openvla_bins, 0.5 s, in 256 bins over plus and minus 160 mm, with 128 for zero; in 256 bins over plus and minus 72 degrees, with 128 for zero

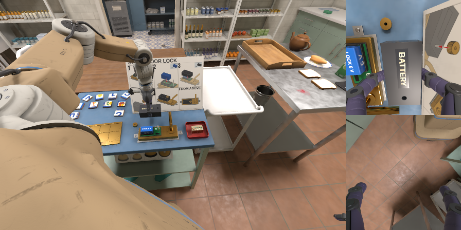R 569 351 399, 0 67 74, -74 -50 45, 126, tips 0 -74 146, 0 74 147. L -119 -29 746, 1 66 75, -7 -75 66, 52, tips 0 34 146, 0 -34 146. Base. Head 42 48. Camera 1479, 0 -67 -74

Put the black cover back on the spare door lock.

128 128 128 128 128 128 255 128 128 128 128 128 128 131 163 66 128 128 128 74 128 128 128 128 128 128 128 128 128 128 128
